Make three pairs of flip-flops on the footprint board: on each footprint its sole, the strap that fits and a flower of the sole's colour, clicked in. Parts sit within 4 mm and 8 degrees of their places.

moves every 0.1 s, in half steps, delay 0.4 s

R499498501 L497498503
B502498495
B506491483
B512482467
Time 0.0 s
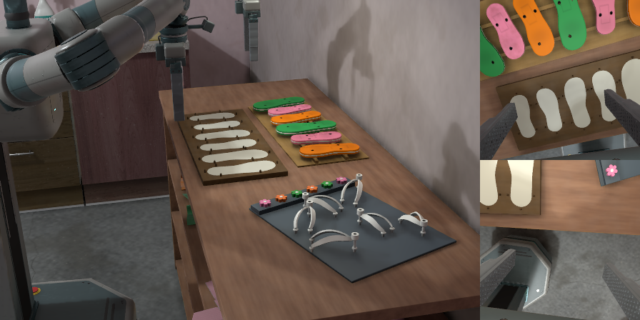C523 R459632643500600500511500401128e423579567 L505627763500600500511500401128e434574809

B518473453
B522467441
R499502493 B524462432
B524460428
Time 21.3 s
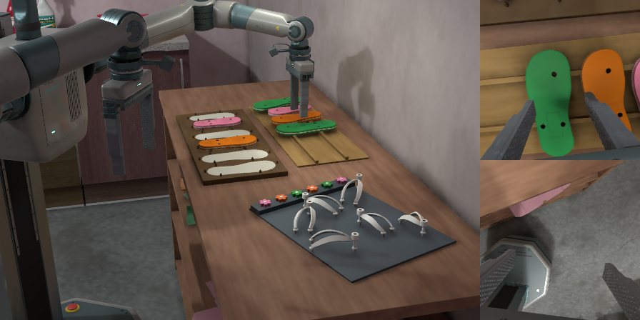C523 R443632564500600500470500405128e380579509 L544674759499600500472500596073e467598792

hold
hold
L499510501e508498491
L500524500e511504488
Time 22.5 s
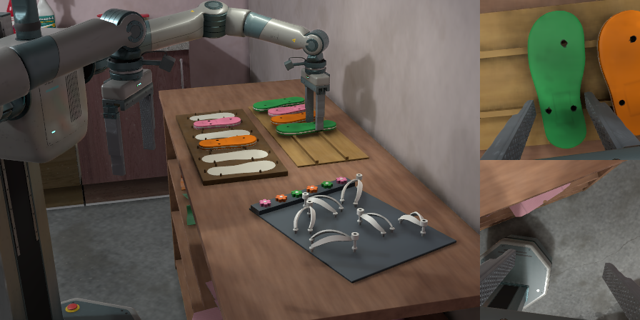C523 R443632564500600500470500405128e380579509 L554685757500600500472500596073e474601783

hold
hold
hold
hold
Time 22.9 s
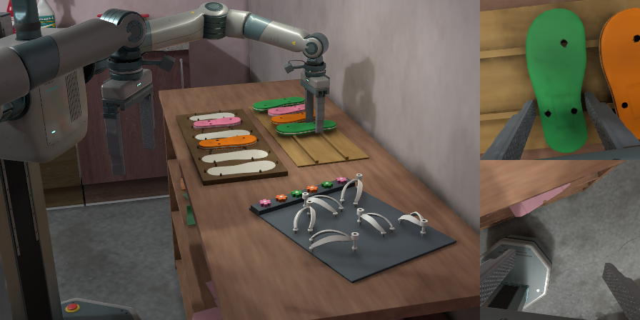C523 R443632564500600500470500405128e380579509 L554687757500600500472500596073e474603783

hold
hold
hold
L497474500500500500496
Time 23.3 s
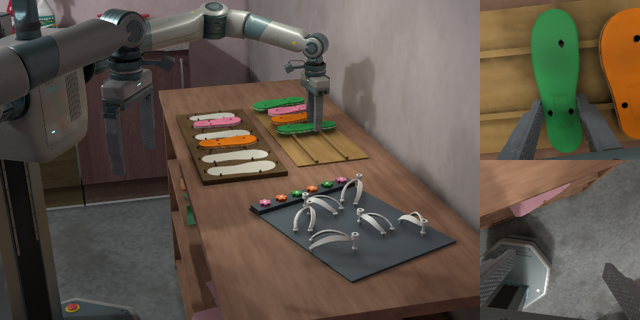C523 R443632564500600500470500405128e380579509 L554687757500600500472500596047e474603783

L495452497500502500500
L481438485500512500500
L465440473500528500500
L450452465500550500500
L444466459500566500500
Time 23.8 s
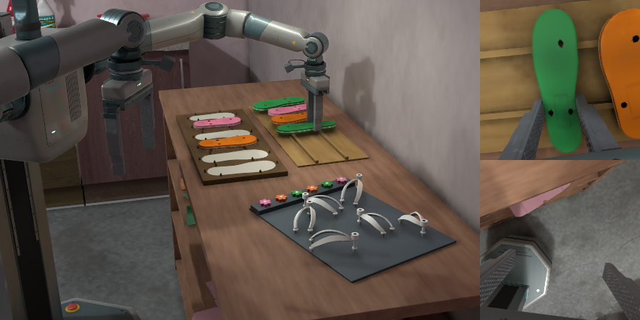C523 R443632564500600500470500405128e380579509 L554685757500600500472500596045e474602783

L440478457501576501500
L439488455501580501500
L439492455500582500500e485492516
L439494455499582501500
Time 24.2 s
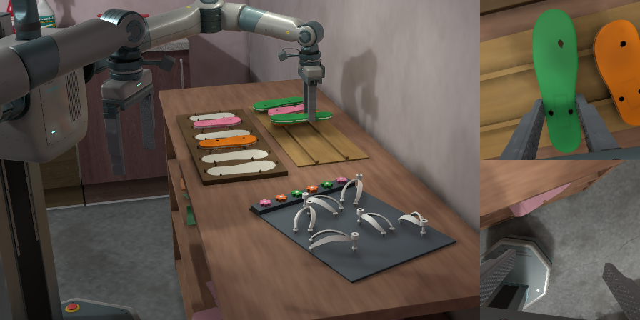C523 R443632564500600500470500405128e380579509 L549676753501600500490500599045e471598786

L439496455499580501500
L439496455500580503500
L439498455500580503500
L437498454499582501500
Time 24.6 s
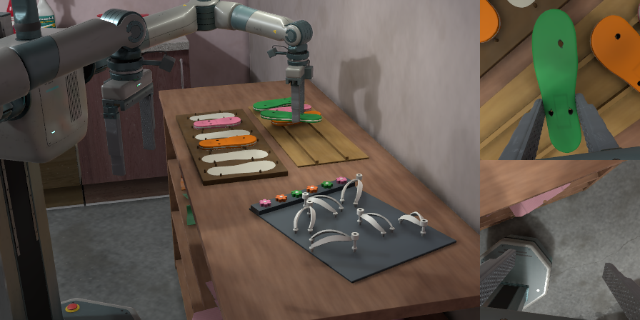C523 R443632564500600500470500405128e380579509 L539675745501600501536499593045e468597791

L437498454500580500500
L436496455500580500500e497496503
L437496457500580500500e499496501
L439496455499582501500e503494495
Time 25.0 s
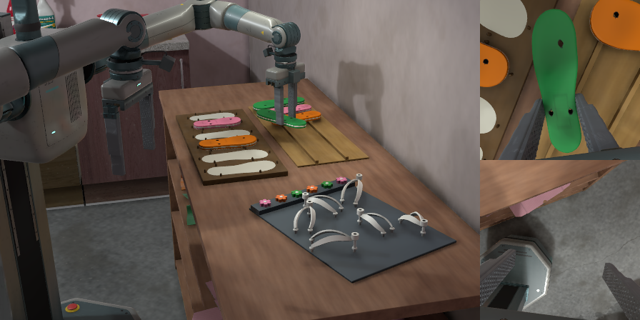C523 R443632564500600500470500405128e380580509 L529674738500600500575500566045e465597793

L439500455500582503500
L439500455500580503500
L439498455501580501500
L439498455500580500500
